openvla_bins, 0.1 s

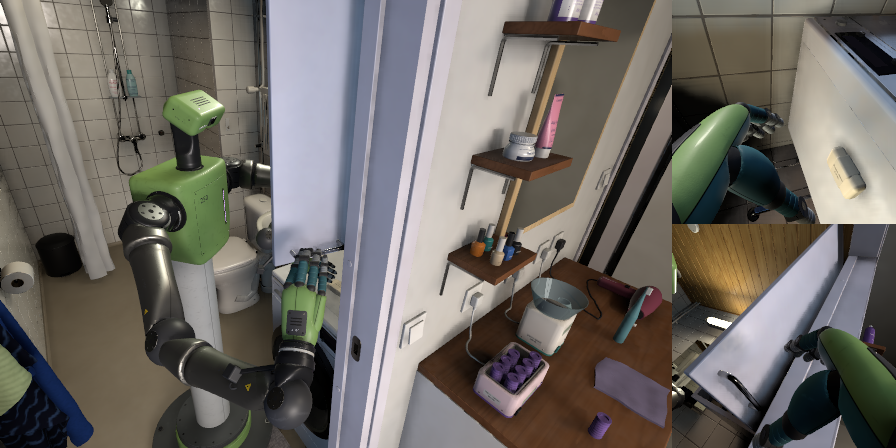R -59 111 690, 16 -33 93, -3 -94 -33, 96, tips 15 -12 123, 21 104 125, 4 106 125, -12 107 121, -28 104 102. L -58 169 1245, 56 37 74, -66 -34 67, 96, tips 15 12 123, 21 -105 124, 4 -106 125, -13 -107 122, -28 -104 102. Camera 1695, 6 -89 -46

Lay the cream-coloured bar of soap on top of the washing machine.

done
